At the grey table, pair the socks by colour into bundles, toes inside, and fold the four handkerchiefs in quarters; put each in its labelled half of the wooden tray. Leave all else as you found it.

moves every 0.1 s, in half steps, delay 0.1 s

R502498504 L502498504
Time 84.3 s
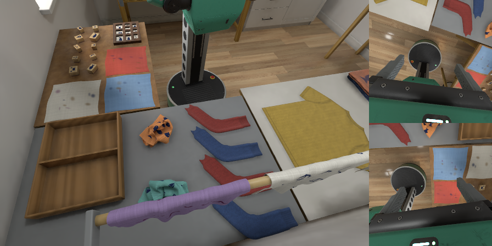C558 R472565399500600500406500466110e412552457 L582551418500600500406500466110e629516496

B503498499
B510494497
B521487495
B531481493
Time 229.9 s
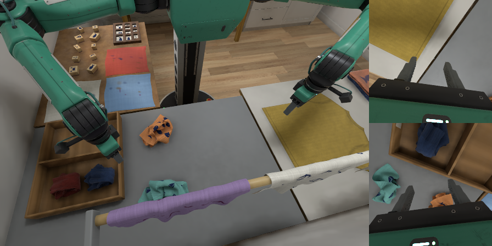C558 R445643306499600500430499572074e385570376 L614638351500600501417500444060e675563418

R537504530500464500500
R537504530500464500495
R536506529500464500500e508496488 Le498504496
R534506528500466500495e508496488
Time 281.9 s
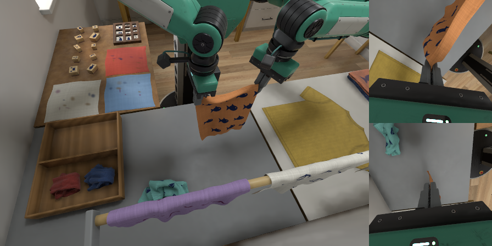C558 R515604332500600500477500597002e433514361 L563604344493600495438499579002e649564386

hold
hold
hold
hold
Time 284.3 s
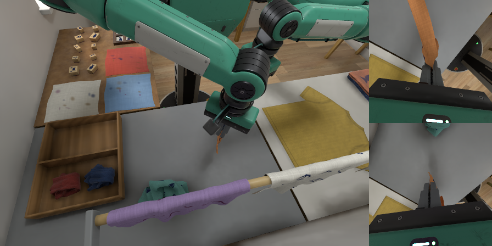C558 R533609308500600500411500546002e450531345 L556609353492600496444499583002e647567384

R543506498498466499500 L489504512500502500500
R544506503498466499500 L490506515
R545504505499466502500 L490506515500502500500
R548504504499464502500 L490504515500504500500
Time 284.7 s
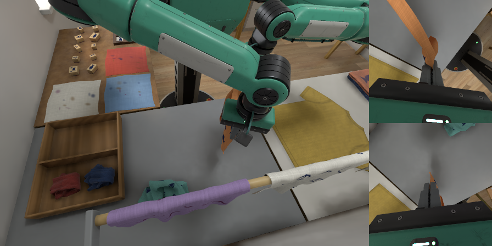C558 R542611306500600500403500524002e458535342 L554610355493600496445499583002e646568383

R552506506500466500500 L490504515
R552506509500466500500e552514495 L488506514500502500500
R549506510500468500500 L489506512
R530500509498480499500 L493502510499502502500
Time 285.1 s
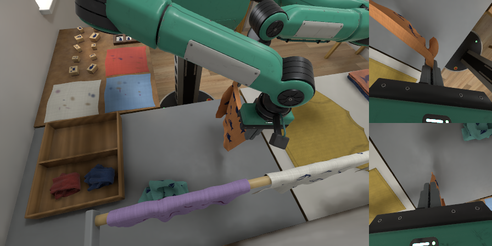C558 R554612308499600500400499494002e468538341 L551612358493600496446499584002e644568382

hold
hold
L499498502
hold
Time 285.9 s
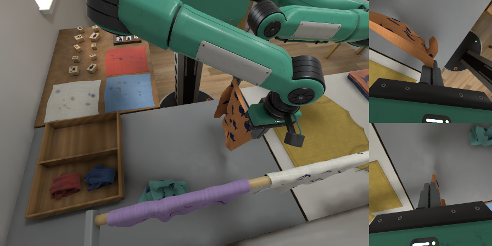C558 R558613309500600500401500485002e472539341 L551612359492600496447499585002e644569382

hold
hold
hold
hold
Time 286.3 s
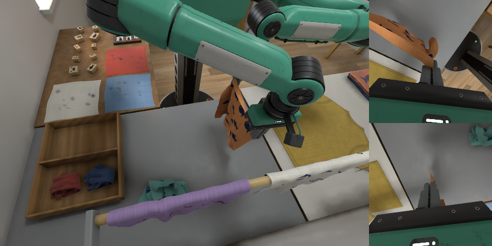C558 R558613309500600500401500485002e471539341 L550612359492600496447499585002e644569382

hold
hold
hold
hold
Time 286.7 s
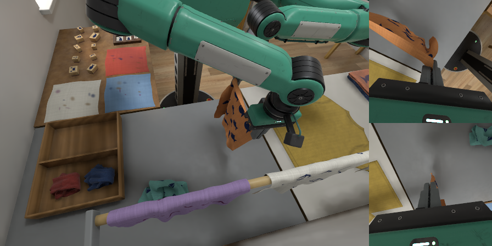C558 R558613309500600500401500485002e471539341 L550612359492600496447499585002e644569382

hold
hold
hold
hold
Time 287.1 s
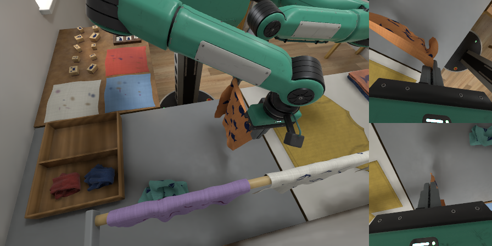C558 R558613309500600500401500485002e471539341 L550612359492600496447499585002e644569382

hold
R518504512500496500500 L509502508501502496500
R537508520500490500500 L520508516503506492500
R545508523500488500500 L525508520505506493500
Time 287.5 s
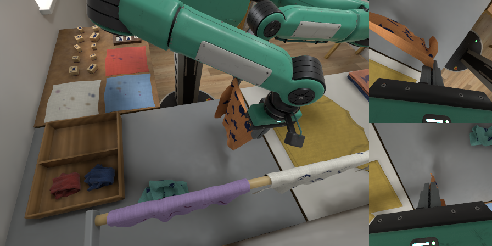C558 R559613309500600500401500484002e473539341 L551613359493600496448500585002e644569382

R545508523500490500500 L525508520503506495500
R543508522500490500500 L525508520503506492500
R540508523500488500500 L524508519503506492500
R540508523500488500500 L521508519505506493500
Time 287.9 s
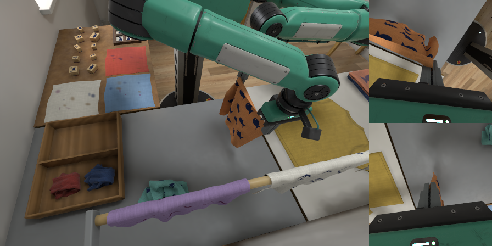C558 R569615314499600500403500476002e481542341 L557615363498600499452500588002e647569384

R543508522498490499500 L522510520505506493500e516496511
R543508522498490499500e543508508 L524508519502506494500e515496510
R543508522500490500500 L524506519502506494500
R541508521500490500500 L522508520503506492500
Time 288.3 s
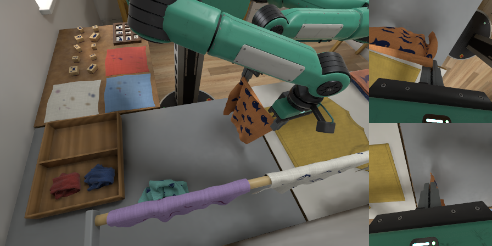C558 R579618319500600500405500468002e490543342 L562617367503600502455499590002e650569387

R541508521498488499500 L522510520503506492500
R540508520498488499500 L521508519503506492500
R541508521500490500500 L521508522503506492500
R541508521500490500500 L521508522503506492500
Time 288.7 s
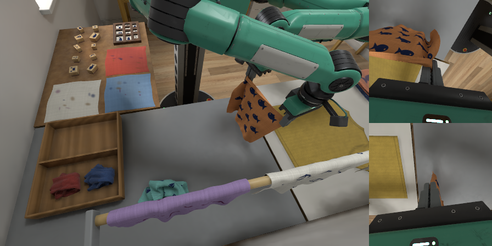C558 R587620324499600500408499461002e499546344 L567619370507600504459500591002e653569389

R538506519498490499500 L518508520503506495500
R522502510 L510504514502506497500
R506500502
R497498498
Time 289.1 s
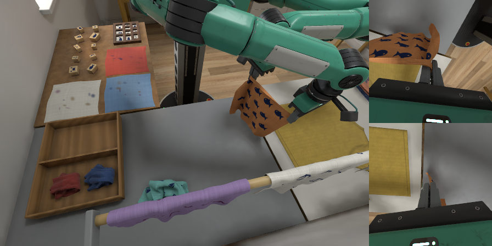C558 R597622329499600501411499454002e506549347 L573621374512599506462499593003e655570391

hold
hold
hold
hold
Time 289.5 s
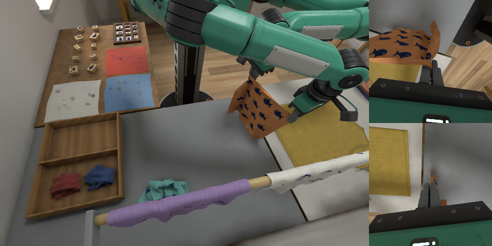C558 R596622329499600501411499454002e506549347 L573621374513599506463499593003e655570391

hold
hold
hold
hold
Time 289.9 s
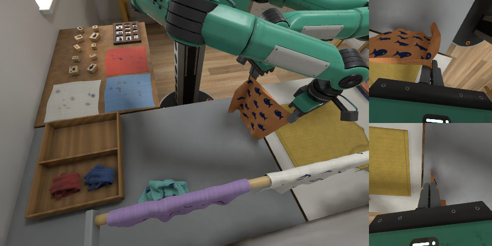C558 R597622329499600501411499454002e506549347 L573621374513599506463499593003e655570391

hold
hold
hold
hold
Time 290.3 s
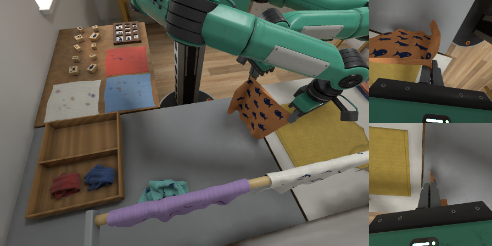C558 R597622329499600501411499454002e506549347 L573621374513599506463499593003e655570391

hold
hold
hold
hold
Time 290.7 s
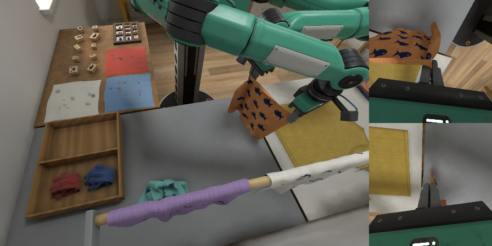C558 R597622329499600501411499454002e506549347 L573621374513599506463499593003e655570391

hold
hold
hold
hold
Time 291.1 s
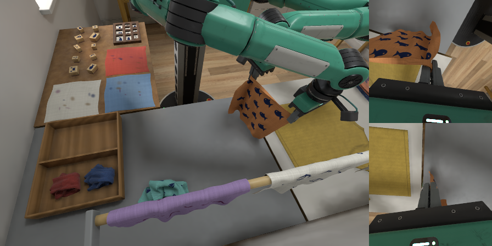C558 R597622329499600501411499454002e506549347 L573621374513599506463499593003e655570391

hold
hold
hold
R483512493 L482512498499500502500
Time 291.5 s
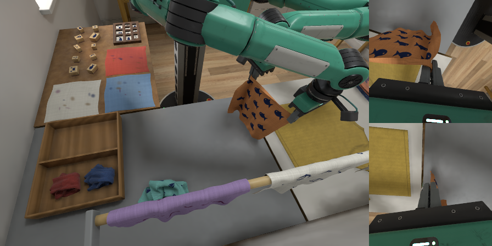C558 R597622329499600501411499454002e506549347 L573621374513599506463499593003e655570391

R468528490 L470526491498500503500
R460532487499502497500 L465532488498502503500
R460530487e473508486 L465530491499502504500
R460528487500504500500 L465528491498500506500
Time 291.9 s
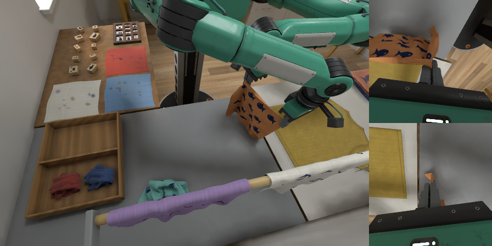C558 R591628327500600501411500455002e502550344 L568627372511599505463499593003e652573388

R459524489 L465526491
R459524486498504499500 L462526491498500503500
R455524484498506499500 L461524490
R455522484 L461522490499498502500
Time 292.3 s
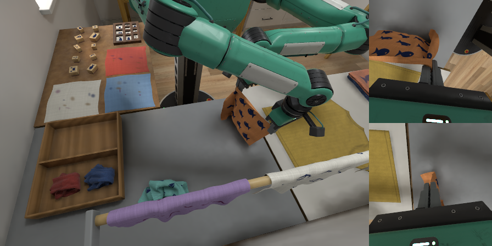C558 R583634324500600500410500457002e495551342 L561633369508600504462499593002e647577384

R455522484500504500500 L462522491498498503500
R456524487500504500500 L462522491
R456524487500504500500 L462524491498498503500
R457522485500504500500 L462524491
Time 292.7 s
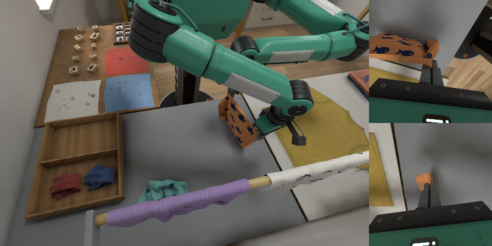C558 R575638321500600501409500459002e487553339 L554638367507600503462500592002e641581380

R457522485499504502500 L461524493
R456524487497504501500 L461524490499498502500
R457526488498504499500e472506495 L461524490499498504500
R457524488500504500500e475512495 L461524493
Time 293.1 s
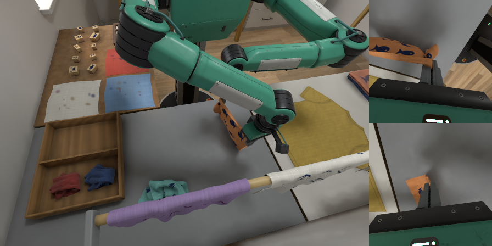C558 R566644317499600500408500462002e480555337 L547644364506600503460500592002e634585377

R457522488e472514495 L462524491498498503500
R457524488500504500500 L462524491
R460522487 L464522492499498502500
R476514493 L476514496
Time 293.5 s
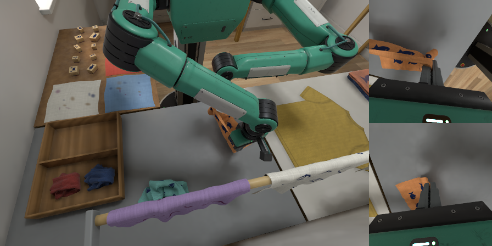C558 R556650314500600500406500465002e474557336 L538650361504600502459499591002e628589374

hold
R499498502
hold
hold
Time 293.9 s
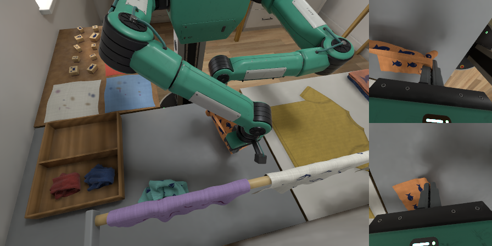C558 R554652313500600500406500465002e472558336 L536651360503600502458499591002e625590373

R485508497 L486508500499500502500
R470520494500502500500 L472520498
R463524494 L466524496498498503500
R463522494498502499500 L465522495
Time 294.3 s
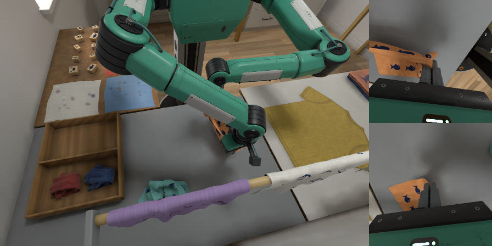C558 R550655312499600501406500466002e469559336 L533654360502600502458499591002e623592373

R465522495498504499500 L466522496
R463520494 L466520496499500502500
R463516494500502500500 L467518495498498503500
R463514494 L466516496
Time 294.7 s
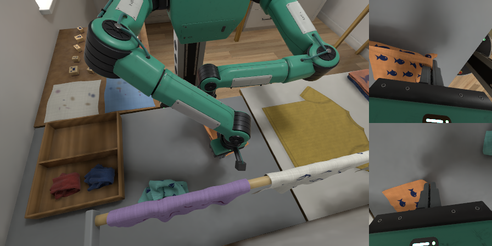C558 R542660310500600500405500467002e463561336 L525659358501600501457499590002e616595371

R463514494500502500500e480504501 L465514495
R463512494 L465510495
R463510494499502502500 L465510495500498500500
R463510494 L465510495
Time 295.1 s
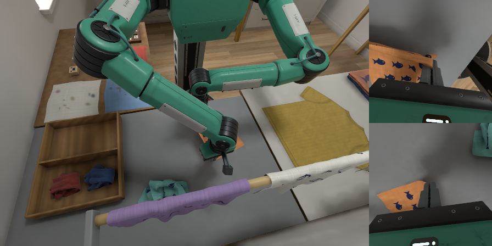C558 R535662309500600500405500469002e457562336 L519662356500600500457499590002e609597370

R460508494500502500500 L463510497500498500500
R460508494 L463508497
R460508494500502500500 L463506497499498502500
R460506494 L463506497
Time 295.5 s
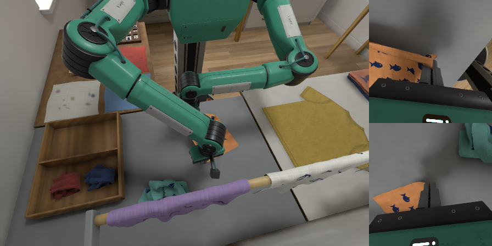C558 R526665307500600500405500470002e450563337 L510665355500600501455499589002e601599369

R460504494500502500500 L463504494500498500500
R462502496 L465502495
R477500499500502500500 L478500500
hold
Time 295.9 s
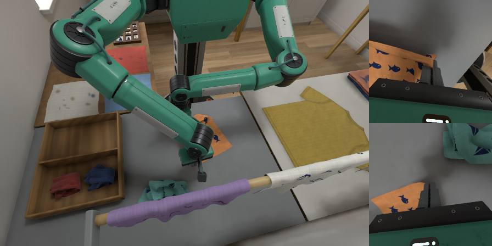C558 R517666305500600500404500471002e443563338 L502666353500600501454499589002e592600368

R503498502 L503498502
hold
hold
hold
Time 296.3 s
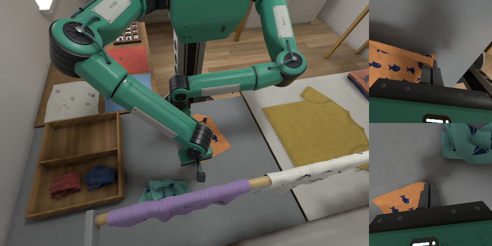C558 R516667304500600500404500472002e442563338 L501666353500600501454499589002e592600368

R499470502499498502500 L494472501
R498444503499496502500e494468505 L490444500499502497500
R498434503500494500500e490464508 L489434502501504496500
R497438505500494500500e487470508 L486438503502504497500
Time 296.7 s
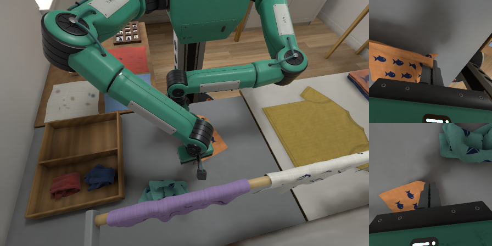C558 R515659305499600500405499469002e441559339 L499658352501600501455500589002e590597367

R496438502500494500500 L486438500502504497500
R496438502500494500500 L486438500502504497500
R495438504500494500500 L484438501499504497500
R494436505500494500500 L483438500499504497500
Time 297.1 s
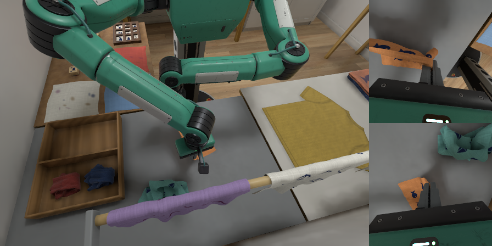C558 R514646305500600500406500465002e437552341 L496645352504600503457499590002e586589365

R494438505500494500500 L483438500501504498500
R492440502500494500500e490474510 L482438502501502498500
R490438500500496500500e489472512 L483440500501502498500
R489438502e485474514 L481440499501502498500
